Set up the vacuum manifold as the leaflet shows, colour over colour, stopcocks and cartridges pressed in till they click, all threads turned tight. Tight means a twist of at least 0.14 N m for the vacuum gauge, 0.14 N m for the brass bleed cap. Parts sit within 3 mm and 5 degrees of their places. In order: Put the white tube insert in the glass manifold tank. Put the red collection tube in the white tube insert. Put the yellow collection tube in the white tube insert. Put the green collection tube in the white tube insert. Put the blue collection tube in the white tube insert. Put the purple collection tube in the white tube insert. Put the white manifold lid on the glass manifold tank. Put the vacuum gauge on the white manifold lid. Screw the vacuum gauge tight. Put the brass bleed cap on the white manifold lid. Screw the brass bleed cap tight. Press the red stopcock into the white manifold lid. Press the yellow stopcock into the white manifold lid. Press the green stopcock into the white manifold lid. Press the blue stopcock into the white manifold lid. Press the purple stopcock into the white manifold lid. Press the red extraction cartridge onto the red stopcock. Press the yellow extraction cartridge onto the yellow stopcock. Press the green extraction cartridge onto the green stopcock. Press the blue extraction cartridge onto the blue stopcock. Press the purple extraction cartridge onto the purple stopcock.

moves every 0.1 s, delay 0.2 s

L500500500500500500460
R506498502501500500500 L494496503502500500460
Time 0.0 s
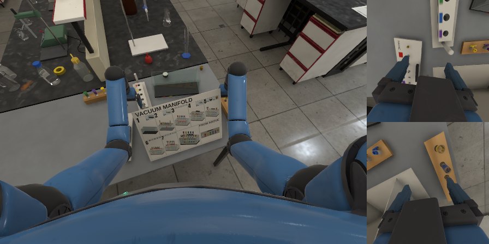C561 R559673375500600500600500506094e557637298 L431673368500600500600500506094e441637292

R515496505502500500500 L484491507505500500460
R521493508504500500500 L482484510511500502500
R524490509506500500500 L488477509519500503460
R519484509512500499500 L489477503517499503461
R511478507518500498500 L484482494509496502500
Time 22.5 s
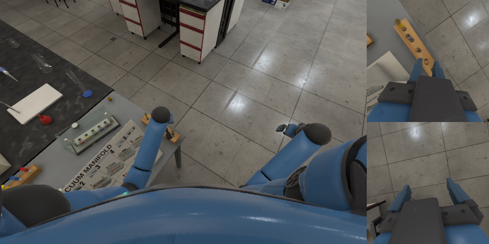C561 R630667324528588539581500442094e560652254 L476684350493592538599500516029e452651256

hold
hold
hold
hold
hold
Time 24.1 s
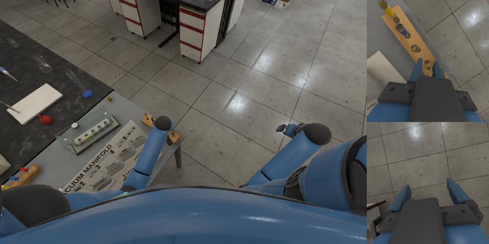C561 R630667324528588539581500442094e560652254 L476700350493592538599501516029e452651253

L500500500500500500471
hold
hold
hold
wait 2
L500497499
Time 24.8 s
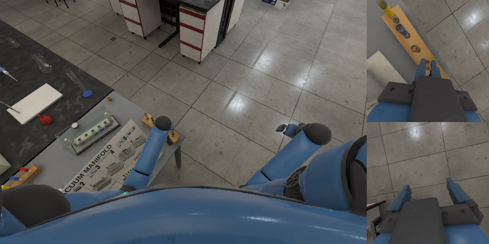C561 R630667324528588539581500442094e560652254 L476700350493592538599501516014e452651253

L500485499
L500470500
L498458501500499500500
L494451502500497500500
L483454506500492500500
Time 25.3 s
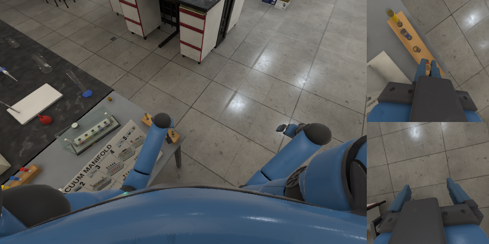C561 R630667324528588539581500442094e560652254 L476691350493592539599500516014e452651253

L470461511500487500500
L456470515499481500500
L446476518499476501500
L441483518500473501500
L438489516500471500500
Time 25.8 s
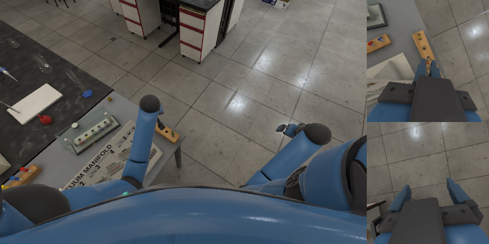C561 R630667324528588539581500442094e560652254 L460669356485592536592500540014e452649262

L436492513500470501500
L436494509500470501500
L435495504501469501500
L435495500501469501500
L436495495500469500500
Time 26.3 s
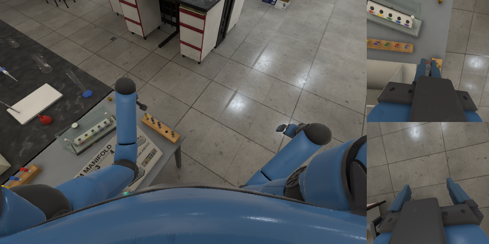C561 R630667324528588539581500442094e560652254 L425664363468592522557500582014e447645277

L436495490500469500500
L438496484500469501500
L439496479500469501500
L441496475500470501500
L443498472500471501500
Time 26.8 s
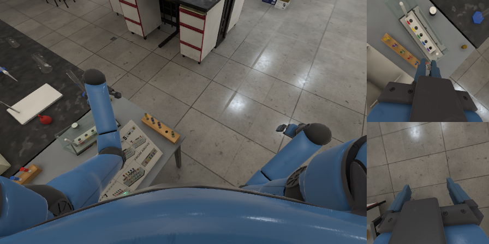C561 R630667324528588539581500442094e560652254 L390662357461592500500500600014e435640286

L445503469500472500500
L447510468500473500500
L453519471500476501500
L462527475500480501500
L473535482500485500500
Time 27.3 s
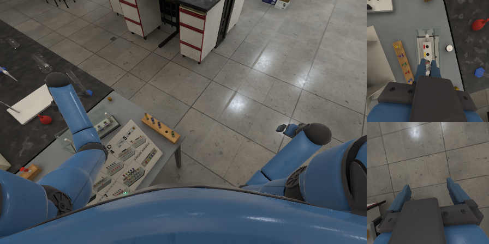C561 R630667324528588539581500442094e560652254 L359664341467592479448500585014e420634288

L483540489501491500500
L492536495501496501500
L499528498
L501516500
L501507500500500500500
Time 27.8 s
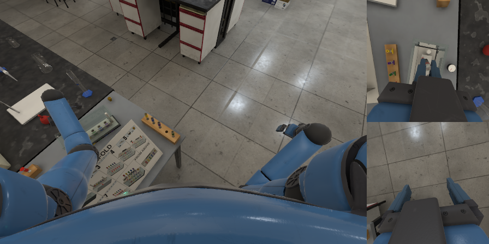C561 R630667324528588539581500442094e561652254 L348683333472592473431500572014e413633286

hold
hold
hold
L500506501
L501512502
L501516501
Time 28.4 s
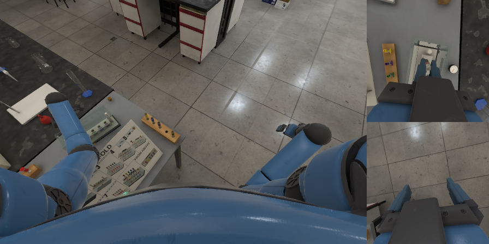C561 R630667324528588539581500442094e560652254 L348686333472592473431500572014e414633286

L500518500
L500518500
L500516500
L500509500
hold
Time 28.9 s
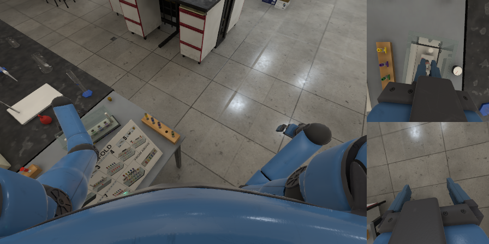C561 R630667324528588539581500442094e560652254 L348694334472592473431500572014e413632287

L501501499
hold
L500501499500500499515
hold
hold
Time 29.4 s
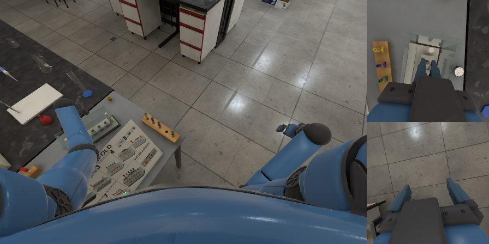C561 R630667324528588539581500442094e560652254 L348698334471592473431499572014e413632287

L501501500
hold
hold
L500496499
L500483499
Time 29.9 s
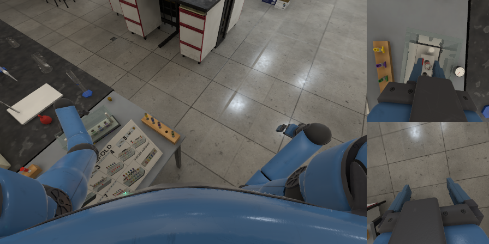C561 R630667324528588539581500442094e560652254 L348698334472592473431500572029e413632287

L500468500
L504457502500502500500
L510453504500505500500
L523457509500512500500
L537465515499519500500
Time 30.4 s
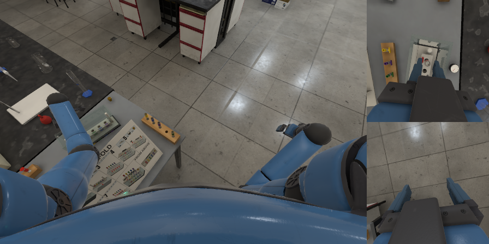C561 R630667324528588539581500442094e560652254 L349685334472592474432500573029e414633286

L548475520499524500500
L556483523499528500500
L560490524499530500500
L561495525500530500500
L562498525500530499500
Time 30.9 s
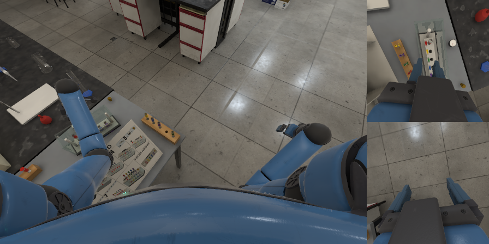C561 R630667324528588539581500442094e560652254 L370668343464592486464500593029e426639284

L562499525499531499500
L562499526500531500500
L563499526500531499500
L563502526500531499500
L562507525500530500500
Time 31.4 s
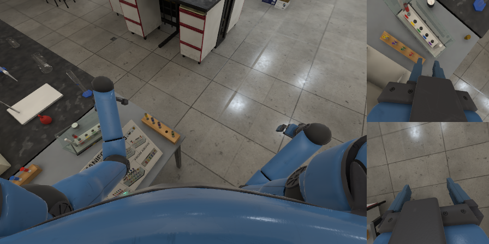C561 R630667324528588539581500442094e560652254 L404666357462592508522500598029e440643280

L559516523500528500500
L552524520500525499500
L539534515500519499500
L525540510500513499500
L513537504
